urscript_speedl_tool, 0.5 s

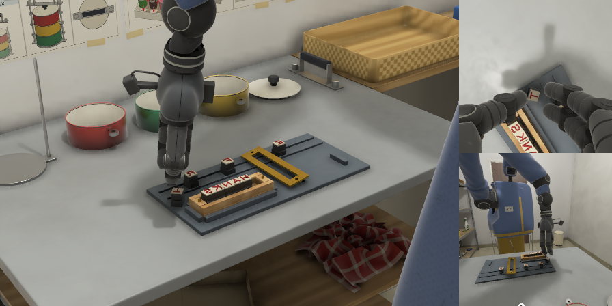R -102 563 1072, -15 98 11, -3 -12 99, 21, tips 0 -22 176, 15 21 178, -15 21 178. Camera 1465, -1 45 89, 100 2 0

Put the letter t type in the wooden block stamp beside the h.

speedl(in_tool([-0.005, -0.007, 0.034, 0.02, 0.09, -0.48]), a=5)
rq_move(221)
set_thumb([0.000, 0.000, 0.000])
set_index([0.000, 0.000, 0.000])
set_middle([0.000, 0.000, 0.000])
